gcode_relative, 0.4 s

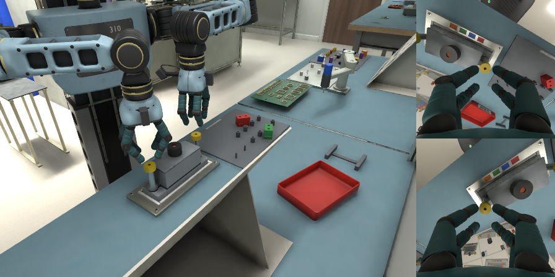R 492 -70 147, 0 0 -100, 27 96 0, 22, tips 19 -19 131, 19 19 131, -19 18 131, -19 -19 131. L 447 90 159, 0 0 -100, -63 77 0, 22, tips 19 19 131, 19 -19 131, -19 -19 131, -19 19 131. Base. Camera 997 -270 508, -68 50 -53, 60 80 -2

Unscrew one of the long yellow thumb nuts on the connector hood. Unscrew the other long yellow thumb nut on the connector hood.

T1 G91 G1 X0.0 Y0.0 Z0.0 A0.0 B0.0 C0.0 S22.3
T2 G91 G1 X-0.5 Y0.1 Z-5.9 A0.0 B0.0 C0.0 S22.1
